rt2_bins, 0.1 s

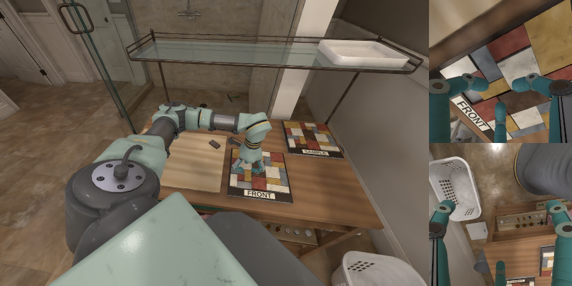R 367 -265 235, 0 0 -100, 0 100 0, 142, tips 0 -82 147, 71 41 147, -71 41 147. L 459 264 47, 0 0 -100, 75 67 0, 39, tips 0 27 133, 24 -13 133, -24 -14 133. Base. Head 47 46. Camera 80 59 623, 47 51 -72, 73 -68 0

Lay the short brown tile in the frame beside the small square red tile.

0 128 128 128 128 128 128 0 128 128 128 128 128 128 128 128 128 129 145 128 128 128 146 185 128 128 128 128 128 128 128 128 128 128 128 128 128 128
